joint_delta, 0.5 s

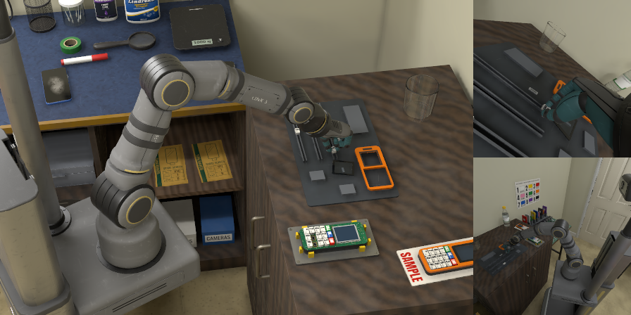R joints -12 23 -20 104 9 17 17, 575 -33 27, 7 16 -98, 91 -41 0, 1, tips 12 29 105, 13 48 106, 5 37 59. Torso joints 492. Base. Camera -300 -1044 1305, 37 61 -70, 85 -53 -1

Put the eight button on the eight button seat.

R629360537621572514318499t500505499i501495499m500500497 B500500500
